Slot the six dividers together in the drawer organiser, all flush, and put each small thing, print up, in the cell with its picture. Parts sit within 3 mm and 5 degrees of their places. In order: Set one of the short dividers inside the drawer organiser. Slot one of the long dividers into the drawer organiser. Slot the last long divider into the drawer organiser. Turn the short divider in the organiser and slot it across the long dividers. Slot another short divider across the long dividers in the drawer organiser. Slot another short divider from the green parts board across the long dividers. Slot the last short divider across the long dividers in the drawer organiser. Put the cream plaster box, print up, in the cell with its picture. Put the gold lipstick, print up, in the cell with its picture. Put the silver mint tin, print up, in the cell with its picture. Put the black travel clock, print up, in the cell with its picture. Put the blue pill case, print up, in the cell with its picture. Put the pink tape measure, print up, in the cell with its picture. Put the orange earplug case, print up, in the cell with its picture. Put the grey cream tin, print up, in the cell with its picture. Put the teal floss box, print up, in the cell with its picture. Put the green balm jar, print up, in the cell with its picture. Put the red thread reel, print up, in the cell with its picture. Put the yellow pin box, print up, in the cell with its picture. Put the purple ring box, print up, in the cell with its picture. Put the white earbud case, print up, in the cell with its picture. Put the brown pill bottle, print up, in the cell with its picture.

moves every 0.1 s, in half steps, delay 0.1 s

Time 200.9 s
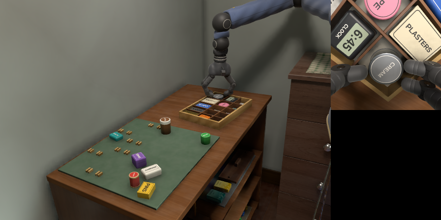C524 R560641602495600503400495500053t500461663i515537663m485537663e663529629

hold
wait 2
R502490498
R502480498500500498500
R500458498497500496500e500480498
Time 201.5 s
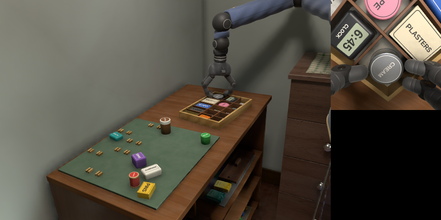C524 R560641602495600503400495500053t500462663i515537664m485537664e664529629

R498434498497500494500
R498428498497500494500
R502446498497500494500
R502470498
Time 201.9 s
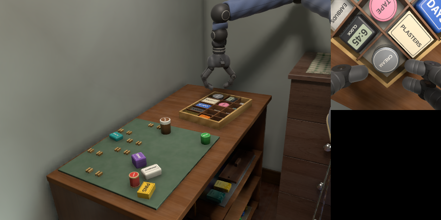C524 R560629602498600501400498499053t500462663i515537664m485537664e663524628

hold
hold
hold
hold
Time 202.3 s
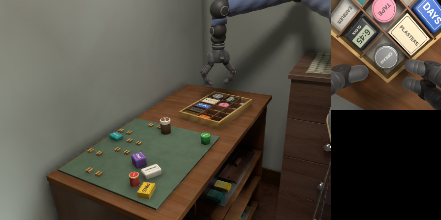C524 R560626602500600500400500499053t500462663i515537664m485537664e662523628

hold
Re502496502
hold
Re500488502
R502500498e500488502
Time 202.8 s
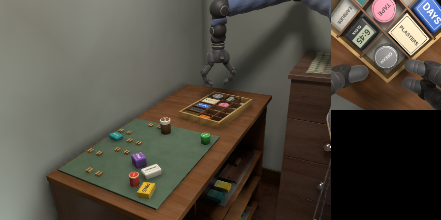C524 R560626602500600500400500499053t500462663i515537664m485537664e662521628

Re498482502
R502500498e498484502
Re498480502
Re498480502
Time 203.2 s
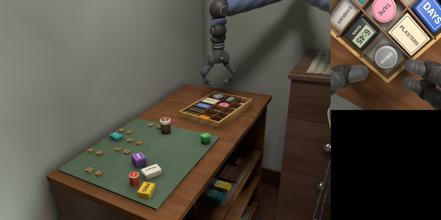C524 R560626602500600500400500500053t500462663i515537664m485537664e661517628

Re498478502
Re498480502
Re498484502
Re498484502
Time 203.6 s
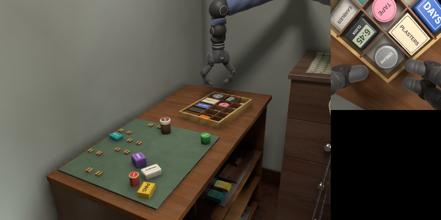C524 R560626602500600500400500500053t500462663i515537664m485537664e660512628

Re498482502
Re498482502
Re496482503
Re494478503
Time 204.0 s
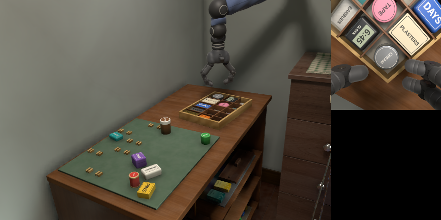C524 R560626602500600500400500500053t500462663i515537664m485537664e659508629

Re494474503
R502498498e492470501
Re494474501
Re496478503
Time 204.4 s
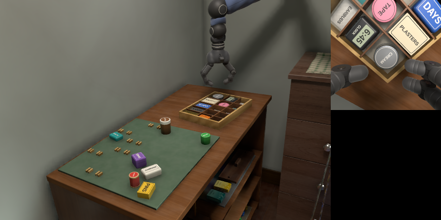C524 R560626602500600500400500500053t500462663i515537664m485537664e656502629

Re496480503
R502496498e492474501
Re492474501
Re492476501
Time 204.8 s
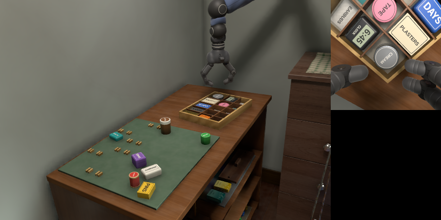C524 R560626602500600500400500500053t500462663i515537664m485537664e654496629

R502494498e490474501
Re492478501
Re494486501
Re496492501
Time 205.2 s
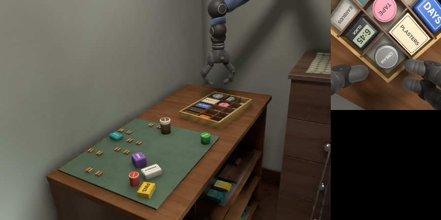C524 R560626602500600500400500500053t500462663i515537664m485537664e652491629

hold
Re498490500
hold
hold
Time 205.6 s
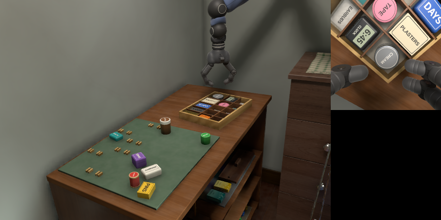C524 R560626602500600500400500500053t500462663i515537664m485537664e651489629

hold
hold
R497486494t500503497i500496496m500496496
R493478491500498500500t500506496i500495496m500495496e504508501
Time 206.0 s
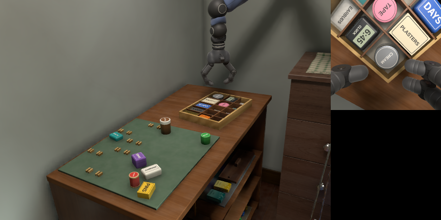C524 R560626602500600500400500500053t500462663i515537664m485537664e651488629

R479470481500496500500t500505496e490512499
R463468469500494500500t500502498i500496499m500496499e469508496
R435474453500488500500e430496490
R416488437500484500500e398490482
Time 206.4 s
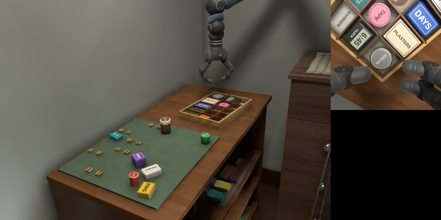C524 R555621598499600500400499497043t500467659i515532660m485532660e648489629

R396494422500480500500t500501500e375492473
R387500415500478500500t500502500e363496463
R385498413500478500500t500498501i500499500m500499500e369500458
R382494410500478502500t500501500i500500499m500500499e370500450
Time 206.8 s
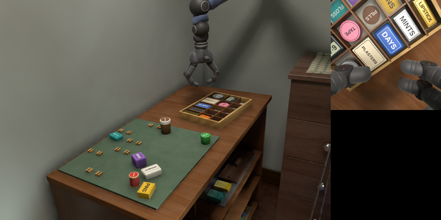C524 R534620584500600500401500483041t500467659i515530660m485530660e623487623

R384496411500478502500e373502443
R386496411500478500500e378504439
R384494411500478502500e383504432
R384496411500478502500i500500501m500500501e384506422
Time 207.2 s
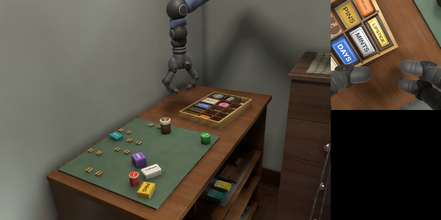C524 R509620566500600500405500467040t500468659i515530659m485530659e594486611

R384496409500478502500e389508419
R384496411500478500500e390510409
R384496411500478502500e398510405
R384498411500478502500e400514397
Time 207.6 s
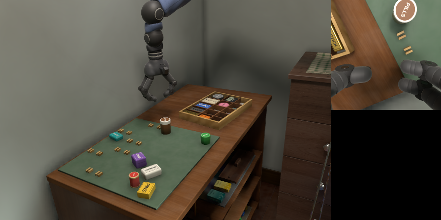C524 R484620547501600500412501452040t500468659i515530660m485530660e569487593

R387496413500478502500e406510390
R389502415500478502500
R396522420500480502500
R409544430500484502500
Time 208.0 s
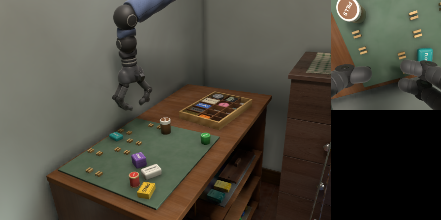C524 R459621529501600500421501438040t500468659i515530660m485530660e549489570

R430564445500486502500
R452568462501490504500e459558423
R475552481
R491528493501498504500
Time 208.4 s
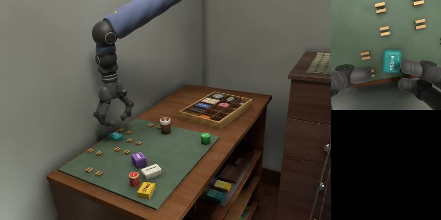C524 R443633517501600499428501431040t500468659i515530660m485530660e537500549

R500512498
hold
hold
hold
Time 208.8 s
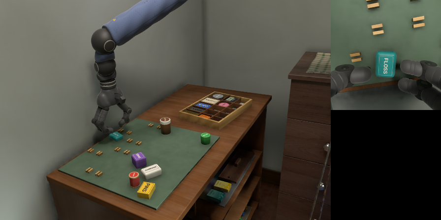C524 R441637516500600499429500430040t500468659i515530660m485530660e536502547

R502496500
hold
R504496501
hold
hold
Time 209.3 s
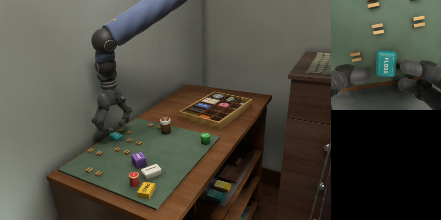C524 R441637516500600500429499430040t500468659i515530660m485530660e536502547

hold
R500506498
R500516498
R500524498
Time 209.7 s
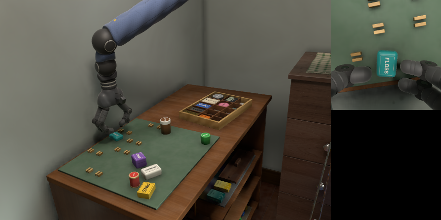C524 R441638516500600500429500430040t500468659i515530660m485530660e536503547

R500524498
R501520496
R501514496
hold
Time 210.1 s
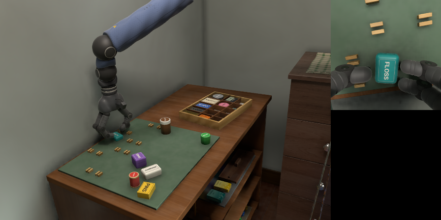C524 R441643516500600500429500430040t500468659i515530660m485530660e535507546

hold
R502496498
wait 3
R501498496
hold
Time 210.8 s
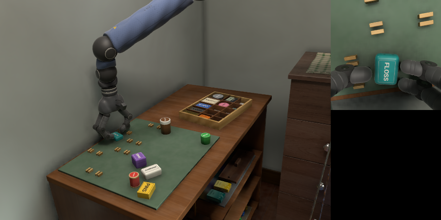C524 R441644516500600500429499430040t500468659i515530660m485530660e535507546

hold
hold
Rt500505500i500495500m500495500
hold
Rt500505500i500495500m500495500
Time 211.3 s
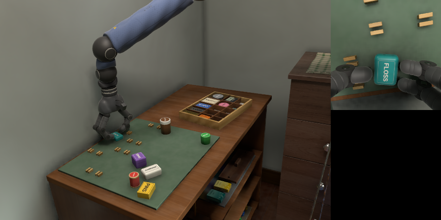C524 R441644516500600500429499430036t500470659i515528660m485528660e535508545

Rt500503500i500495500m500495500
Rt500498500i500499500m500499500
Rt500500499i500498499m500498499
Rt500502498i500497498m500497498
Rt500505498i500495498m500495498
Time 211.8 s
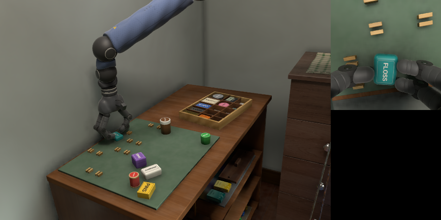C524 R441644516500600500429499430031t500471659i515525661m485525661e535508545

hold
hold
R502492498t500506498
R502486498
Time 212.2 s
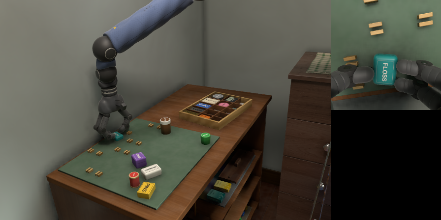C524 R441644516500600500429500430031t500471659i515524660m485524660e535508545

R504464499502502500500
R510438501500504500500
R527424508500508500500e513448536
R551426519500516500500
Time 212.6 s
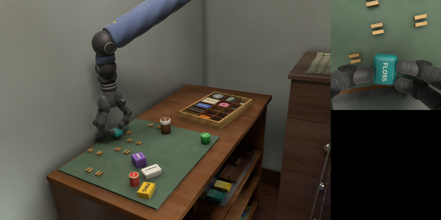C524 R442637516499600500428500431031t500471659i515525660m485525660e536503548

R579444527498524500500
R607472539498534500500
R626492549498540500500
R639498551498544500500
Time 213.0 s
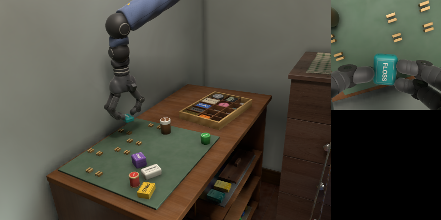C524 R457626522498600500417498444031t500471659i515525660m485525660e547494568

R643498552498546500500
R645498552498546500500
R645500552500546500500e602500595
R645502552500546500500e605496586
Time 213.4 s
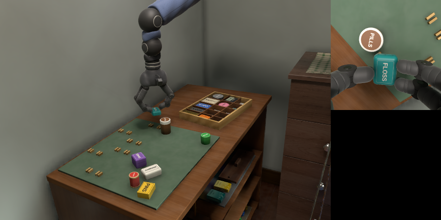C524 R486625533496600499404496474031t500471659i515525660m485525660e569496593

R643500550500546500500
R645500552500546500500e618512580
R645500554500546500500e624508573
R645500554500546500500e629508567
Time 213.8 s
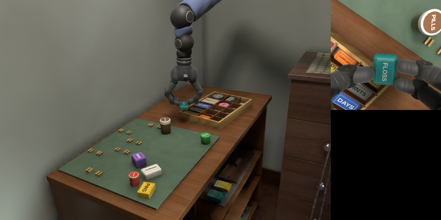C524 R517626544494600501400494508031t500471659i515525660m485525660e593496611

R643498552500546500500e634508560
R643498550500546500500e639508553
R638498549500544500500e641508542
R626500545502540500500e632512536
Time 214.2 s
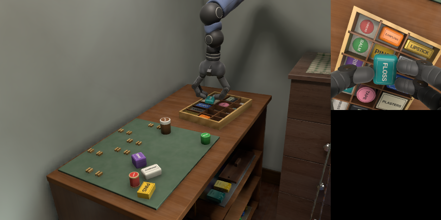C524 R547626556493600503409492541031t500471659i515525660m485525660e622497624

R606512537502534500500e610512523
R581534527502526500500
R553538519502518498500
R529534508
